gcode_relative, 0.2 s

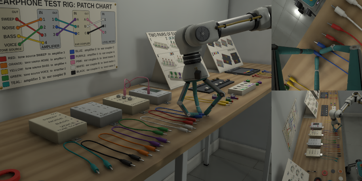R 456 -324 -18, -22 -2 -98, 97 10 -22, 22, tips 0 -18 166, 14 9 167, -15 9 168. Base. Camera 68 509 318, 62 -75 -25, -77 -64 0

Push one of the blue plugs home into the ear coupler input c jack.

G91 G1 X0.3 Y0.0 Z-0.3 A0.0 B0.0 C0.0 S16.9
M100 (thumb) 0.0 -1.2 -0.4
M100 (index) -2.3 -1.1 -0.1
M100 (middle) 2.1 -1.6 -0.1
